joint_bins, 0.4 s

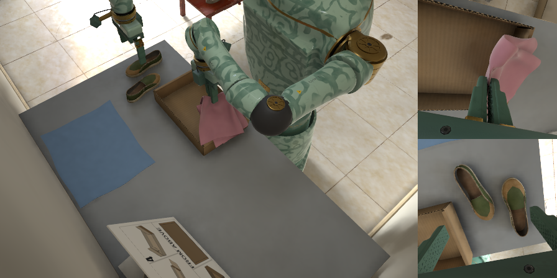R joints 120 56 -99 107 -116 112 -166, 503 -280 166, -1 1 -100, -1 -100 -1, 110. L joints 107 5 -88 106 145 -133 -29, 397 5 129, 0 25 -97, -1 97 25, 4. Torso joints 211. Base. Camera 801 499 926, -33 -41 -85, -80 60 2

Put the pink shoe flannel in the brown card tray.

128 128 128 128 128 128 128 255 122 111 121 112 120 129 128 13 128 128 128 128
